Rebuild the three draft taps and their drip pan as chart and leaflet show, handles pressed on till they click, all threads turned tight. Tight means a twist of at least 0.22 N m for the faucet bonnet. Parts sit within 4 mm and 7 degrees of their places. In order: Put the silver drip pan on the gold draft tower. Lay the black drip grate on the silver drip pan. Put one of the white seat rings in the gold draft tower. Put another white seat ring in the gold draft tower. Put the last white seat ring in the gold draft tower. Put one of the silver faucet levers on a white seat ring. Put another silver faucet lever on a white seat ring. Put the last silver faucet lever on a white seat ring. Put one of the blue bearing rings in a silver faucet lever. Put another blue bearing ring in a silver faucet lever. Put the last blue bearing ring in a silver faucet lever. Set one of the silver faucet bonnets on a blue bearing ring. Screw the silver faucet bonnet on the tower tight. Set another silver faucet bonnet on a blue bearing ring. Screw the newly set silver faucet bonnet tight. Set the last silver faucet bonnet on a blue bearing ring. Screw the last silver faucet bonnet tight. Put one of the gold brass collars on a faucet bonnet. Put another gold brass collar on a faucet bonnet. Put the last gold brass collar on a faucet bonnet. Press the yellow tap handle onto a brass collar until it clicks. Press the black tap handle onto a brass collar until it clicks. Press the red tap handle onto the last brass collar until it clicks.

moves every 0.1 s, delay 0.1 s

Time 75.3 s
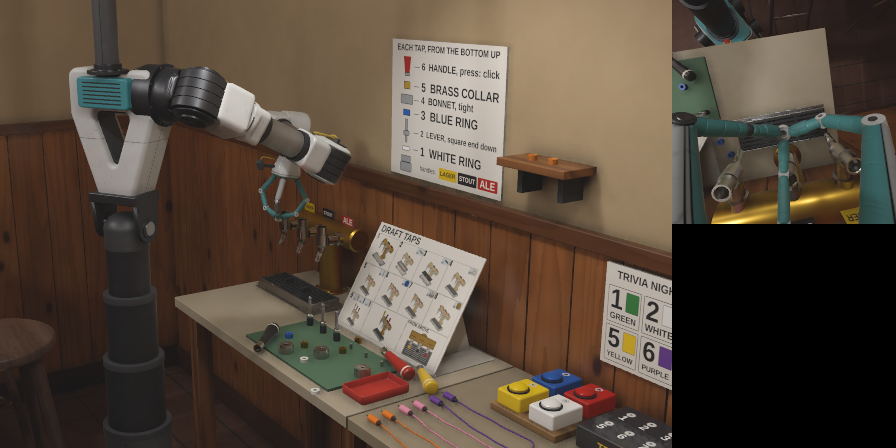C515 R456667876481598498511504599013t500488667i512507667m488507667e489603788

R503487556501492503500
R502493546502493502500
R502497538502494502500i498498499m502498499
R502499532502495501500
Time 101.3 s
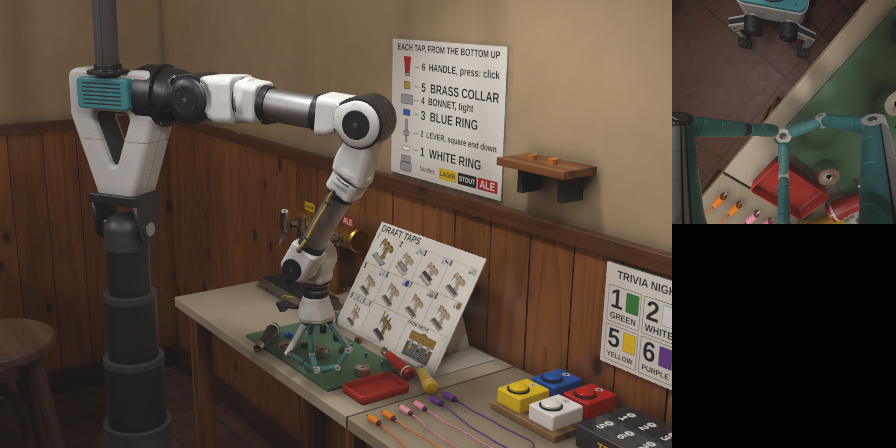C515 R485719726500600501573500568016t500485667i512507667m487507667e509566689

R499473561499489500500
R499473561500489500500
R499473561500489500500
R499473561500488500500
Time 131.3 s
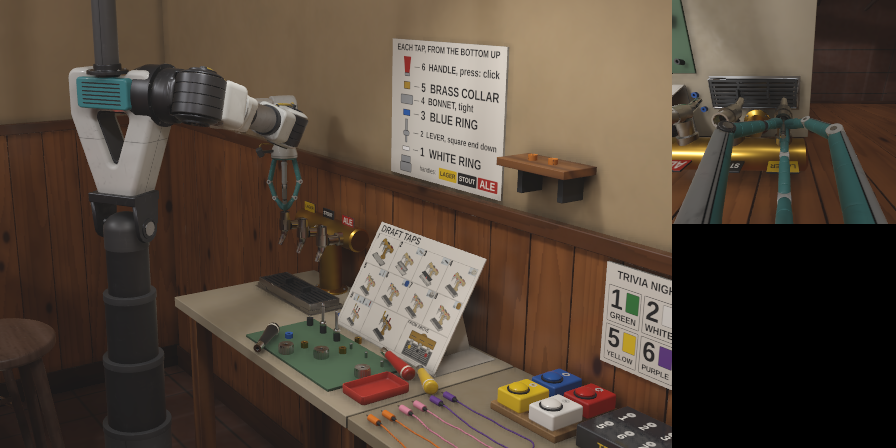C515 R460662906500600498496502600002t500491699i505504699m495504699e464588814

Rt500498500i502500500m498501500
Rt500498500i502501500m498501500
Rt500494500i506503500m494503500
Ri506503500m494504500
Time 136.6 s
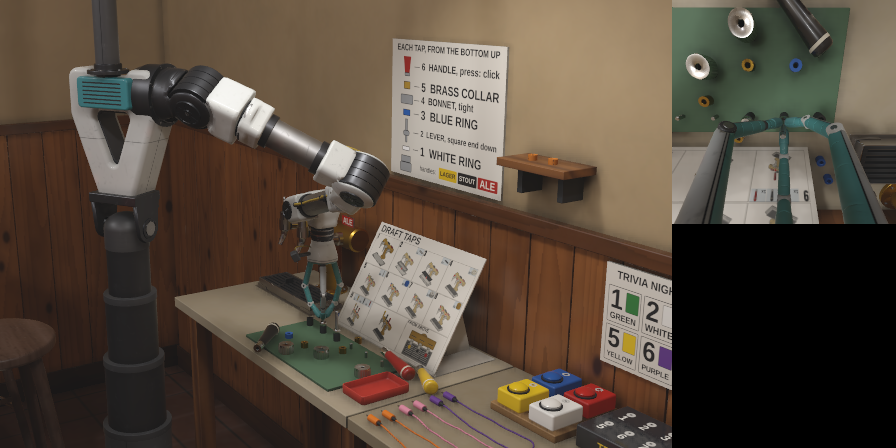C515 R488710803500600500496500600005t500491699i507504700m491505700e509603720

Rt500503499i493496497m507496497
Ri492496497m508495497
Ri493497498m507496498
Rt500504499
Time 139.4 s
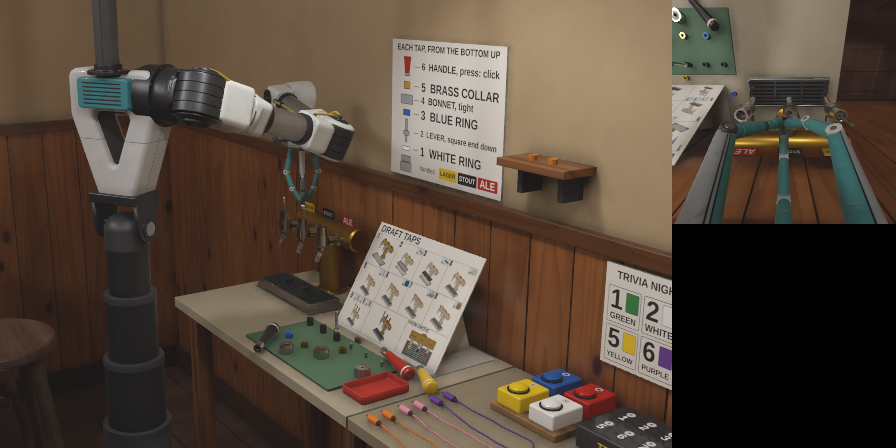C515 R474649881501600499496501600004t500492699i506504700m491505700e491591792

R499498499
hold
hold
hold
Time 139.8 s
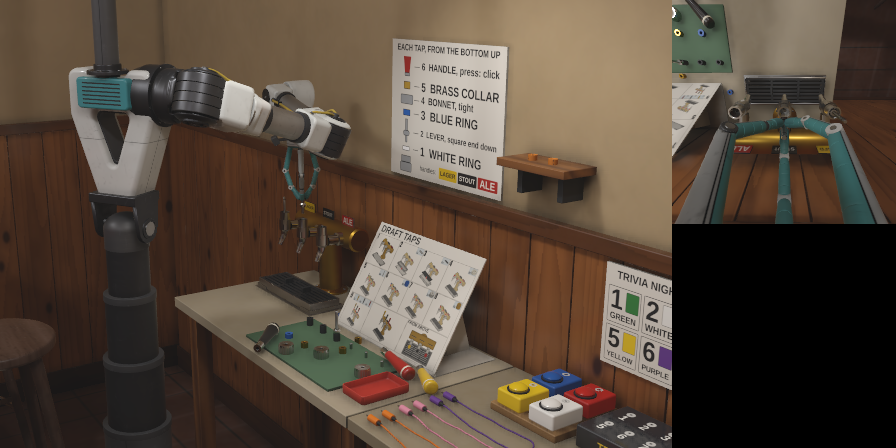C515 R474649882502600500496500600004t500492699i506504700m492506700e490591793

R498509500
R498519500
R498523499m507496497
R498519500
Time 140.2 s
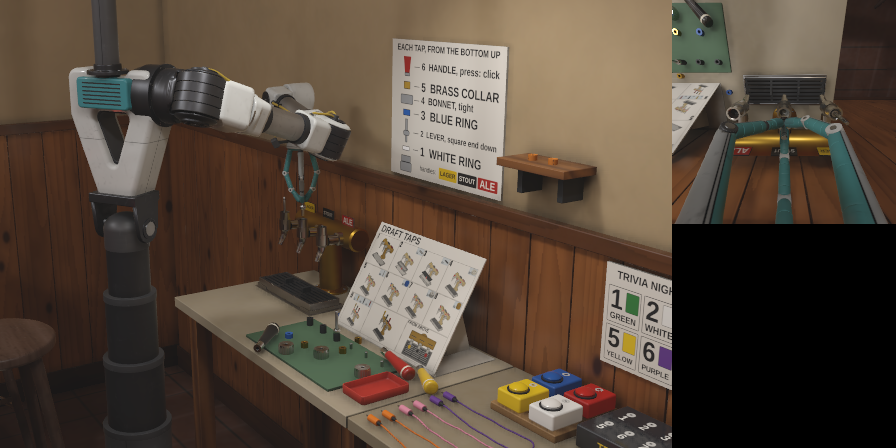C515 R474652882502600500496500600004t500492699i506504700m492506700e490592793

R498515499
R498513499
R498508499
hold
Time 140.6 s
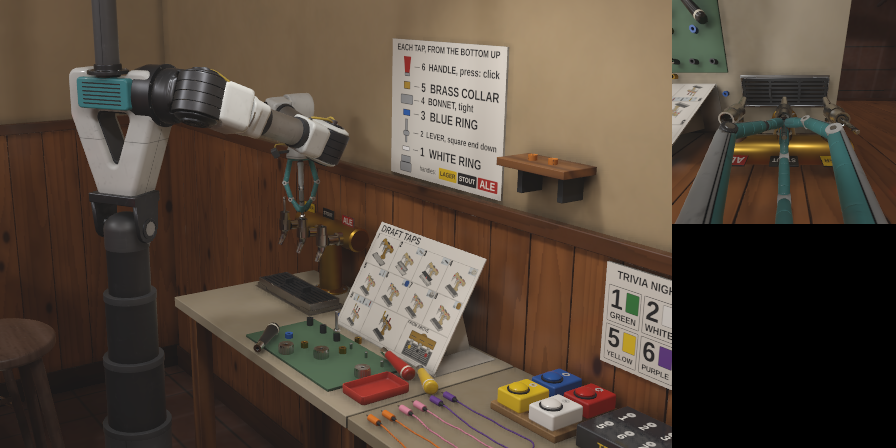C515 R473659882502600500496500600004t500492699i506504700m492505700e489595792

hold
R499499499
hold
hold
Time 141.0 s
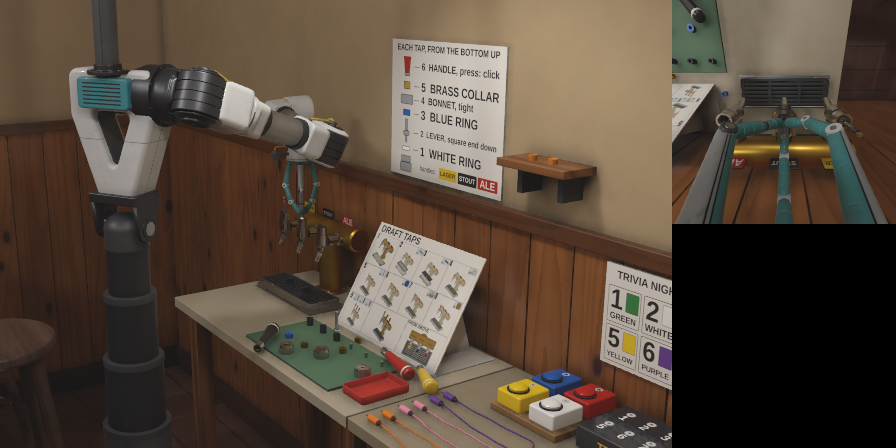C515 R473660882502600500496500600004t500492699i506504700m492505700e489596792

R498503500t500509496i485494494m516492493
R498506500t500518492i474487488m526486487
Rt500525487i465482480m536480479
R499502499t500518492i473486486m527484486
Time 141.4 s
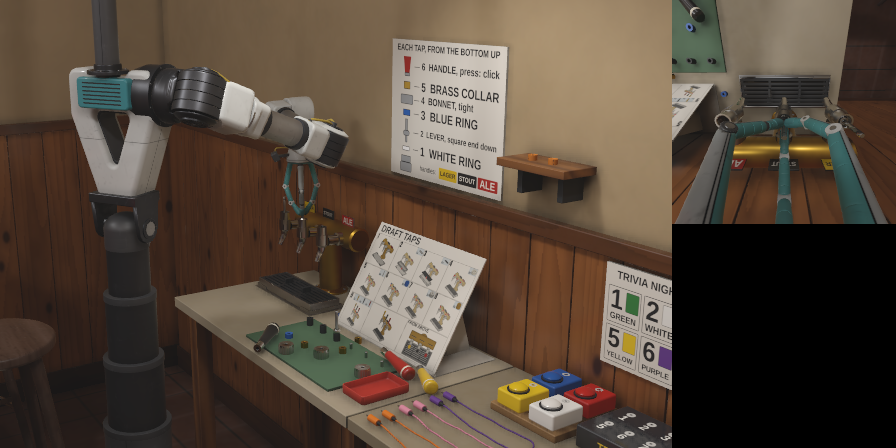C515 R473661883502600500496500600002t500494698i506503700m492506700e489596792

Rt500505498i491496496m509494496
Rt500498501i501501500m499499500
R498499499t500497501i502501500m499500500
Rt500497501i502501500m498501500
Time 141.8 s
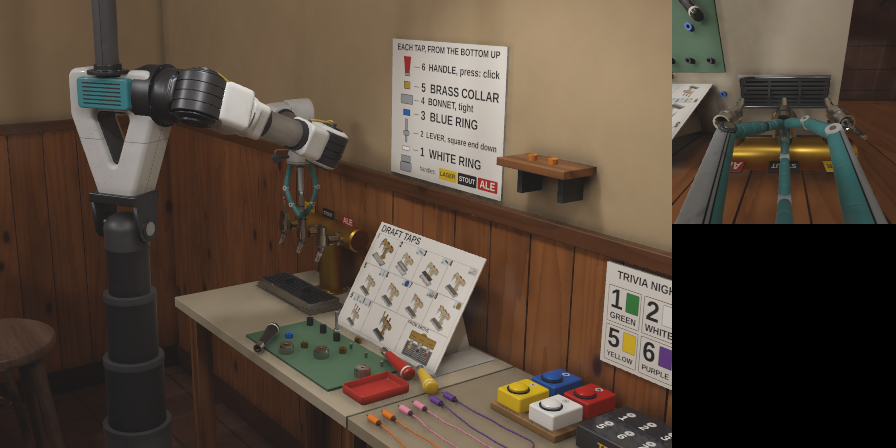C515 R473662882502600500496500600003t500493698i506504700m491506700e489597792

Rt500497500i502501500m498501500
Rt500494500i506504500m495502500
Rt500494501i507504500
hold
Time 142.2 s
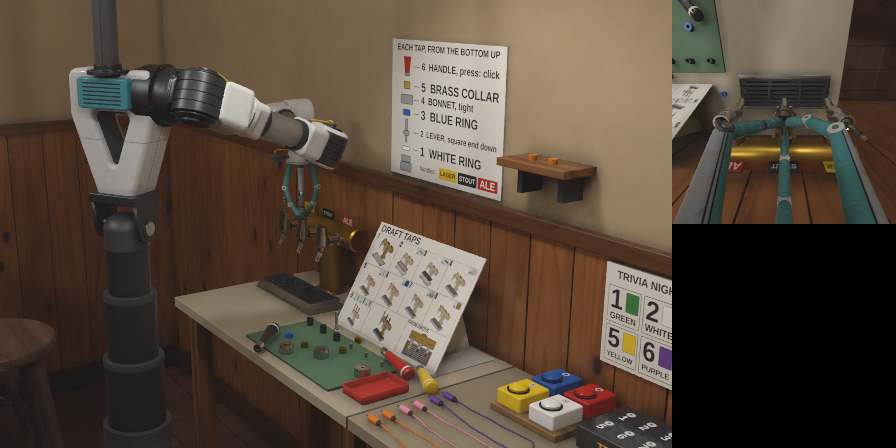C515 R473662882502600500496500600011t500489699i509505700m488508700e489597792

Ri502501500
R499495500t500499500e501495501
R499479499e504488503
R500464496t500498500i501501500m499500500
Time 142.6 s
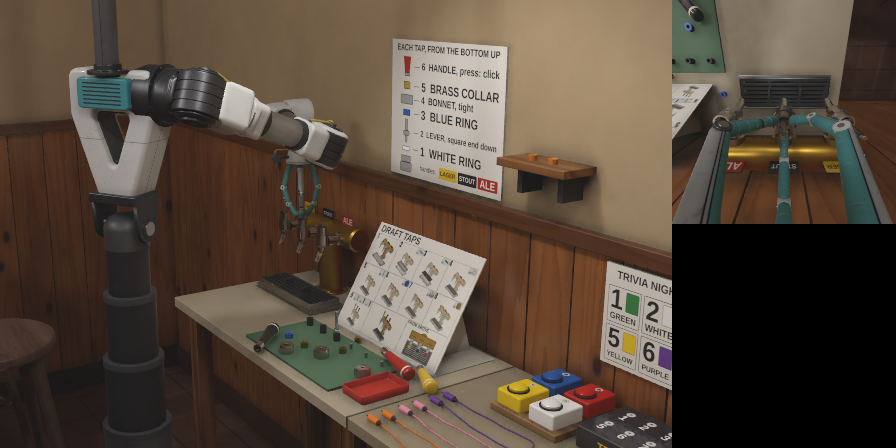C515 R473662882502600500496500600020t500484700i514508700m485509700e489596792

R504467479t500497500i502501500m498501500
R509481459
R513500442
R516511435
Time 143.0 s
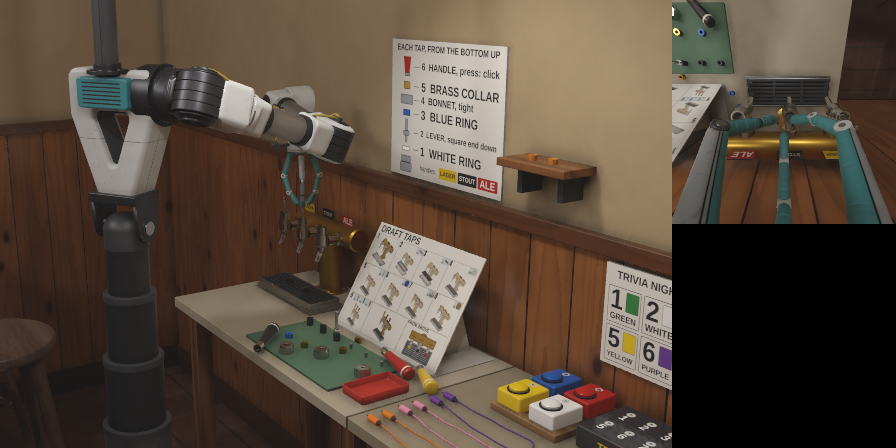C515 R475652877502600500496500600024t500481700i516509700m484510700e494593788

R516518435499500501500
R515523436
R514527438
R514530438e520502438
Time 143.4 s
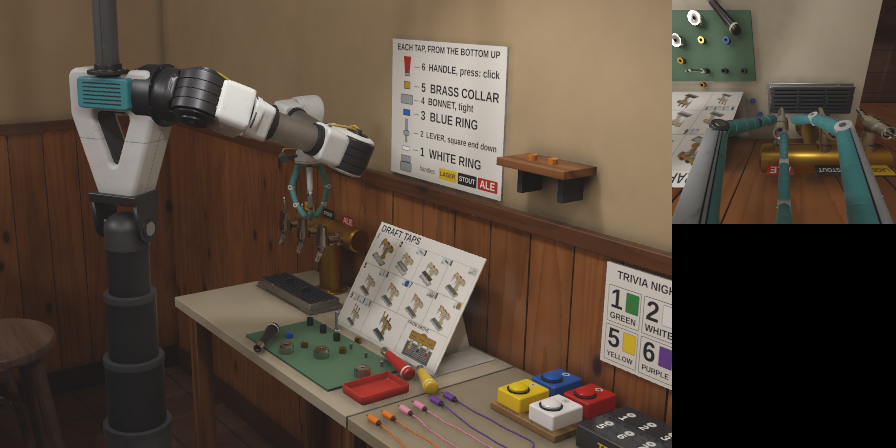C515 R481658855502600501496499600025t500481700i516509700m483510700e505597767

R514532440
R514534440
R514535441499500501500
R514535441
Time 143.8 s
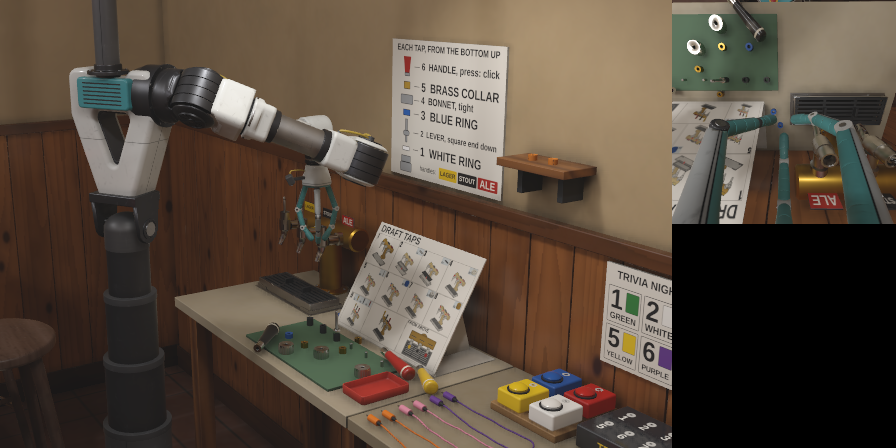C515 R486669834502600500496500600025t500481700i516509700m483510700e510598746

R513535441500500501500
R513535441
R514535441
R514535441
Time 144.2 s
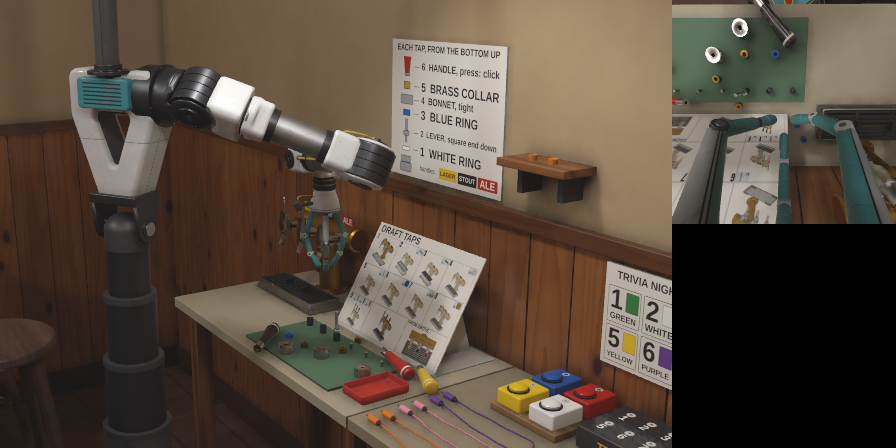C515 R491682814501600500496500600025t500481700i516509700m483510700e513595726

R514535441
R513533444500500501500
R509523460
hold
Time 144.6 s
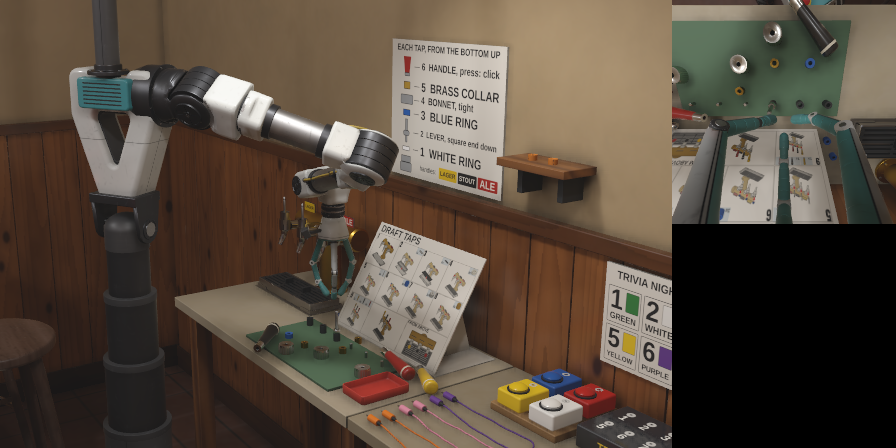C515 R496694794500600500496500600025t500481700i516509700m483510700e513588710

hold
hold
hold
R498512500
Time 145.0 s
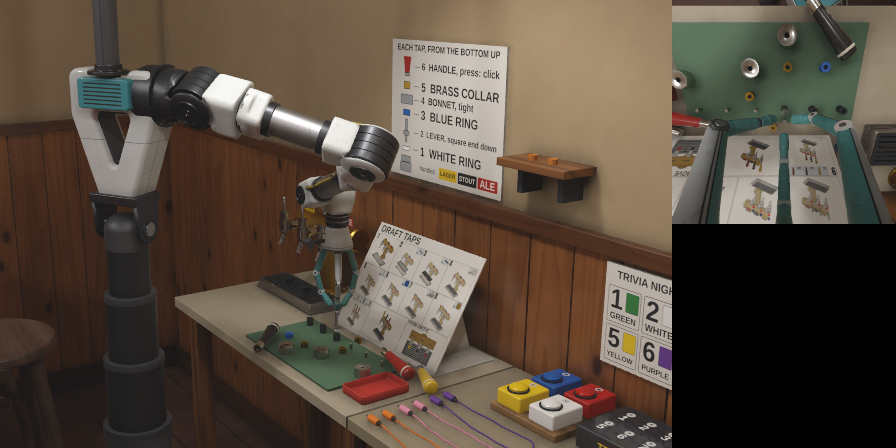C515 R498697789499600500496500600025t500481700i516509700m483510700e512586707

R497525500
R497534500
R498531500
R499521500
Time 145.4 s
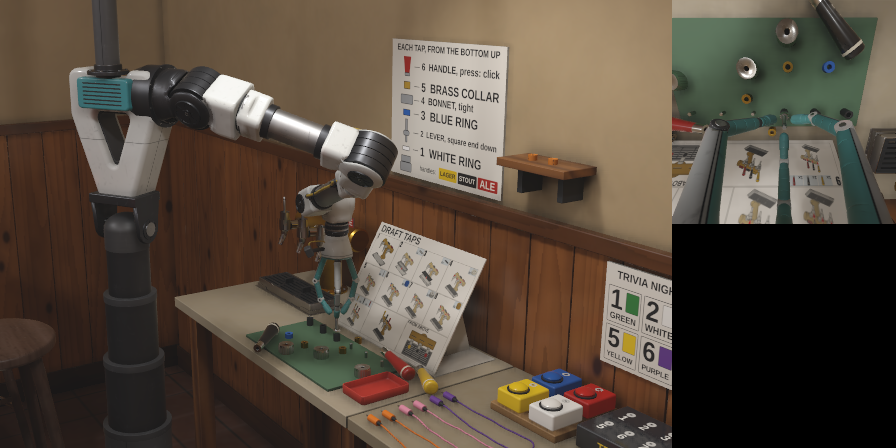C515 R497704789499600500496500600025t500481700i516509700m483510700e512590708

hold
hold
Rt500503500i497498500m504498500
Rt500506500i495497500m506496500
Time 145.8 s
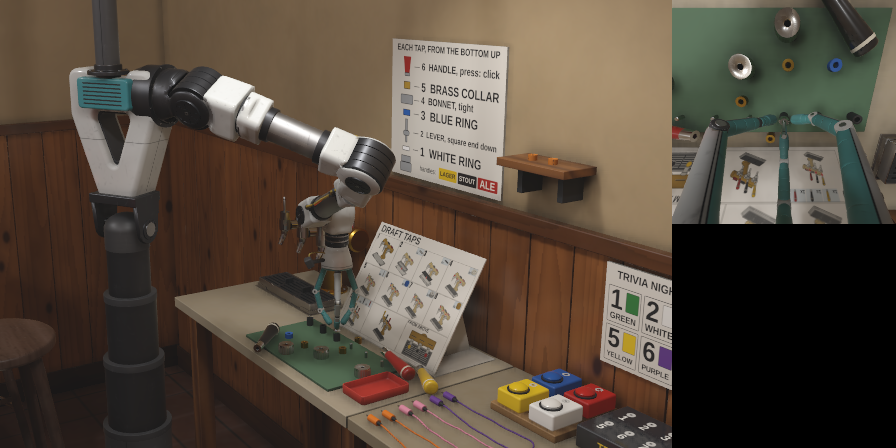C515 R497710789499600500496500600025t500481700i516509700m483510700e511593710

Ri495497500
Rt500506500i495497500m506496500
Rt500506500i495497500m506497500
Rt500506500i495497500m506497500
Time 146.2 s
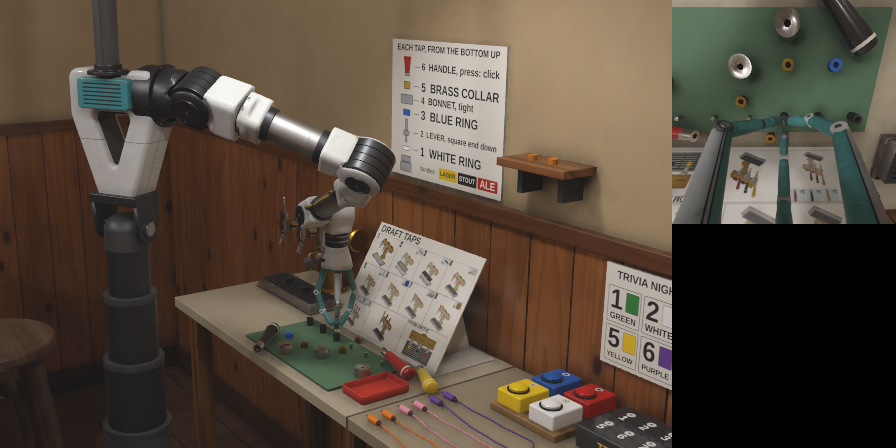C515 R497710789499600500496500600012t500487700i511506700m490506700e511593710

Rt500506500i495497500m506497499
R498499499t500503499i496498498m505497498
Rt500504497i493496496m507495496
hold
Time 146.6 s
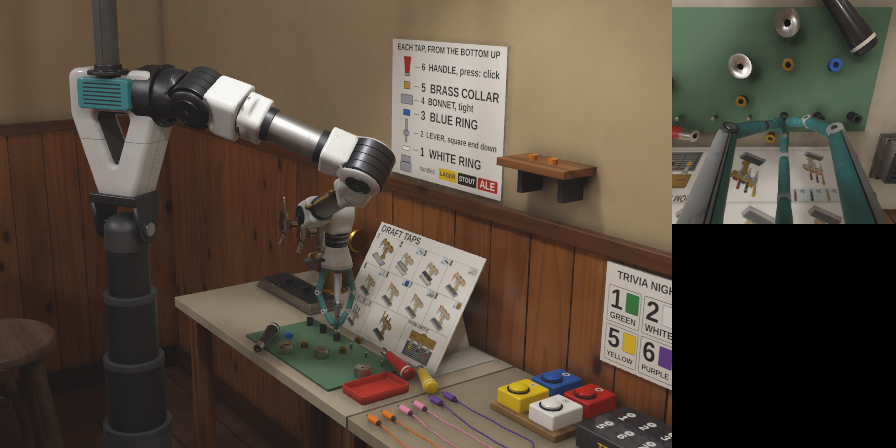C515 R497710789499600500496500600005t500492700i508505701m493504701e511593709

Rt500504498m507496497
Ri494497498m506497498
hold
hold
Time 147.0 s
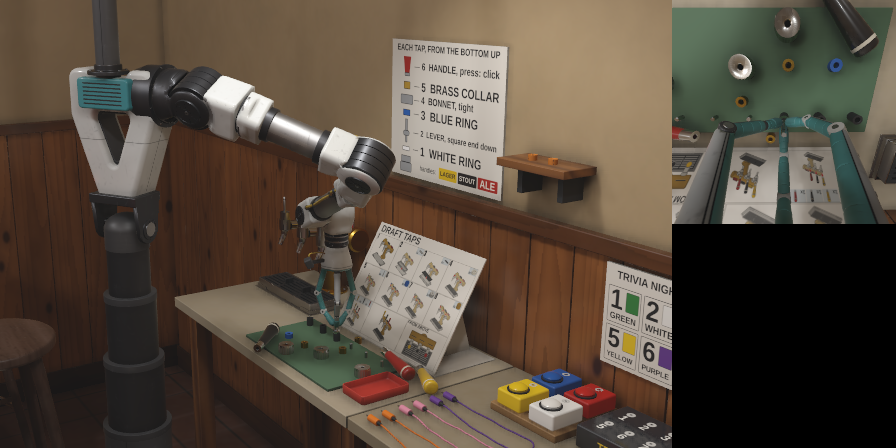C515 R497710789499600500496500600004t500491699i508504699m493504700e511593709

R498479502
R497461507
R492449520
R486450532e505495517
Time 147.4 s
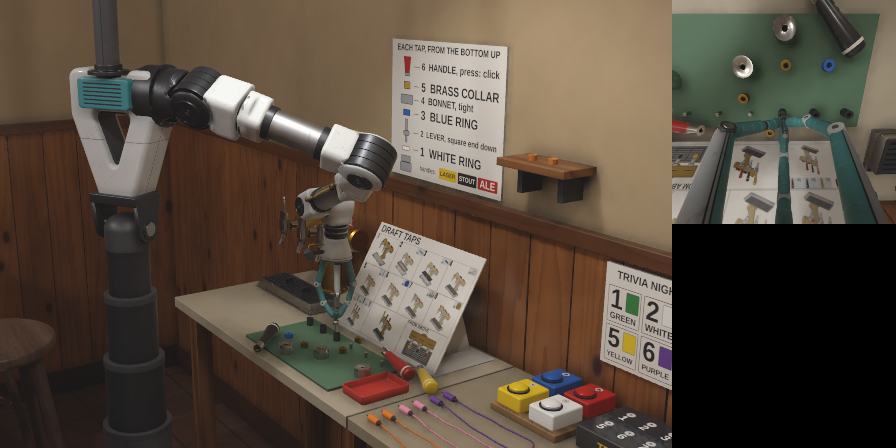C515 R497702790500600500496500600004t500491699i508504700m493504700e511591709

R483451542
R482452546499500500500
R481452546
R481452546
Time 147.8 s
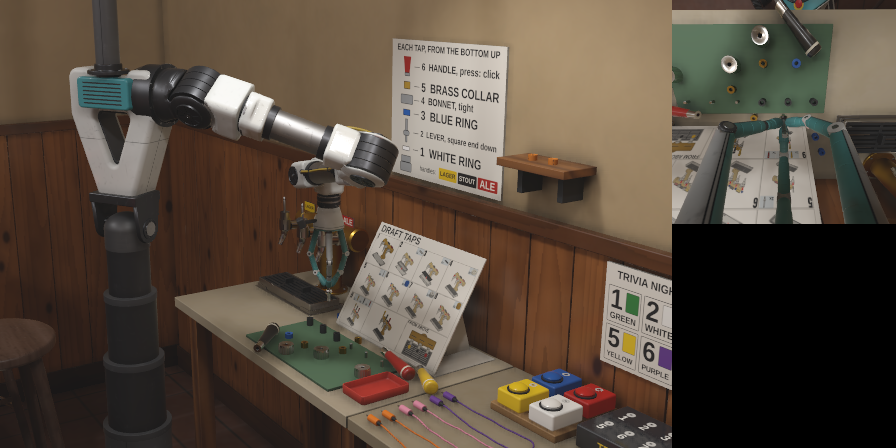C515 R492686804500600500496500600004t500491699i508504700m493504700e513591716

R481452546
R481452547
R481452547499500501500
R482453547
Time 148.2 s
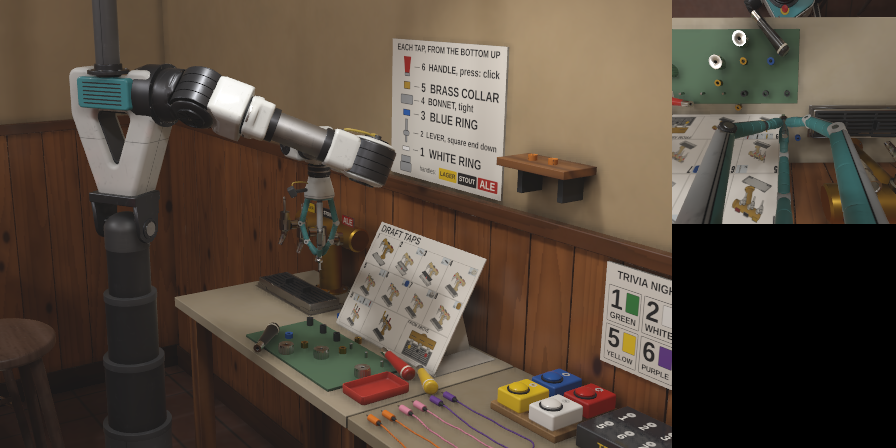C515 R486670820499600500496500600004t500491699i508504700m493504700e513595731

R484454548
R488457550e493494553
R496463554e491492553
R505472558e488491553
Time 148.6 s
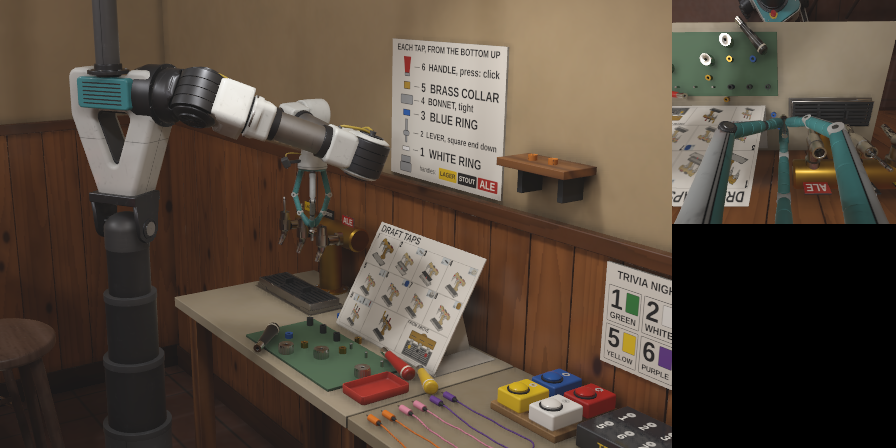C515 R481655837498600499496501600004t500491699i508504700m493504700e511595750

R515483560
R521491557500500500500
R517496539
R509498520
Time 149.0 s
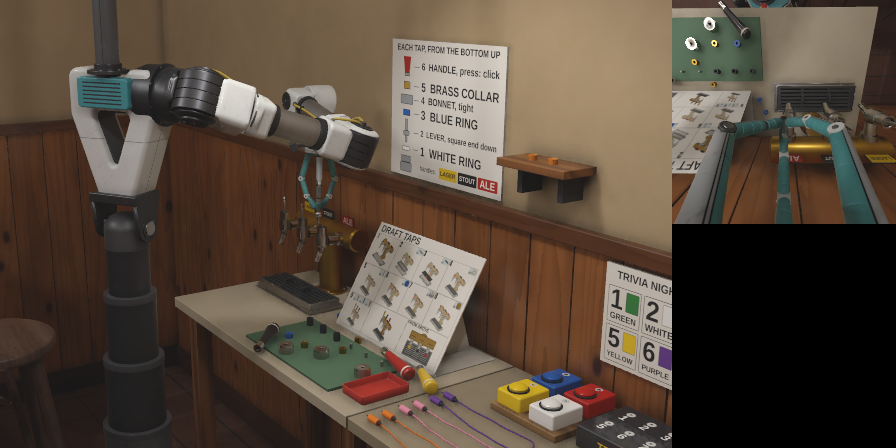C515 R487650857498600498496502600004t500491699i508504700m493504700e506592768

hold
hold
R499498499m507497497
hold
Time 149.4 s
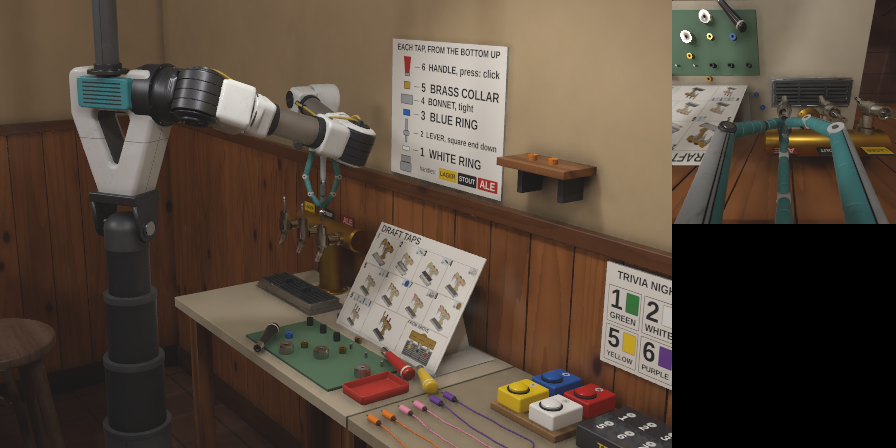C515 R488649860498600498496502600004t500491699i508504700m493504700e504592772

R498504499
R498514499
R498521499
R498521499
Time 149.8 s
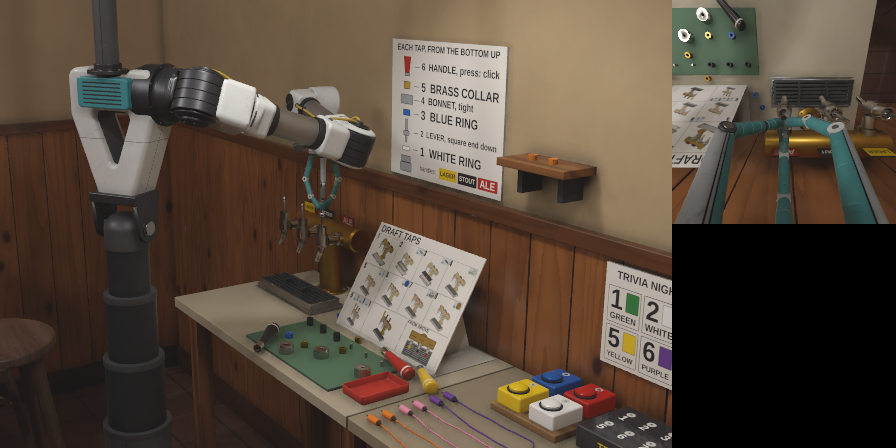C515 R488652860498600498496502600004t500491699i508504700m493504700e504592772

R498517500
R498514500
R498511499
hold
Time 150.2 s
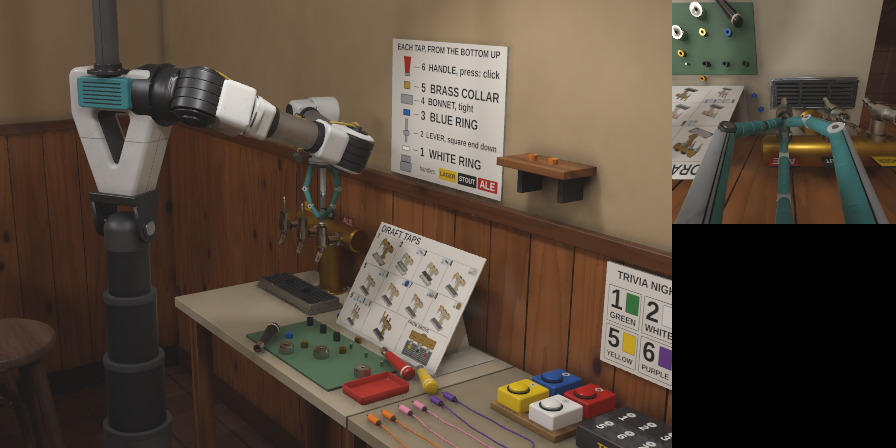C515 R488659860498600498496502600004t500491699i508504700m493504700e503595771

hold
hold
hold
R499503500t500510497i486492494m514492494
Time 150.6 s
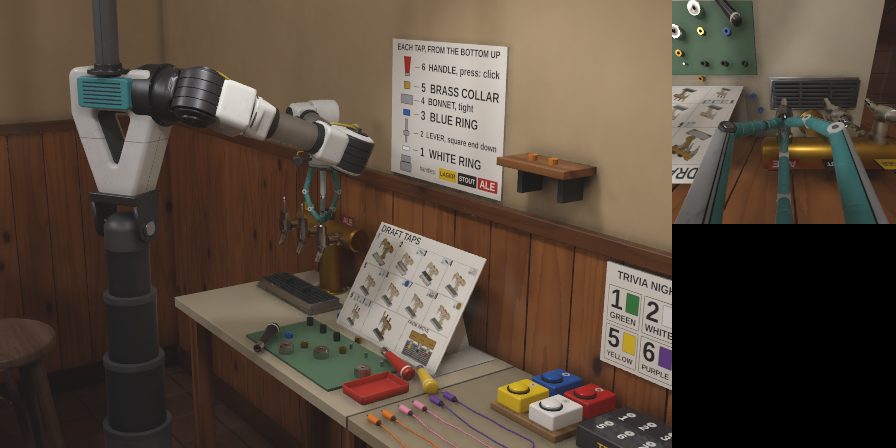C515 R488660860498600498496501600004t500491699i508504700m493504700e503596771

R499506500t500519493i475486488m525486488
Rt500526488i465481480m534480480
R498502499t500519492i473485486m526485486
R498500499t500506498i491495496m509495496
